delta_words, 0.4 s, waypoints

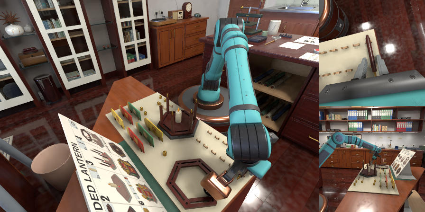R 273 510 319, 34 91 25, 60 0 -80, 28. Base. Camera 546, -3 58 81, 100 5 0

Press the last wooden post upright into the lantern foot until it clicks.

R down 9
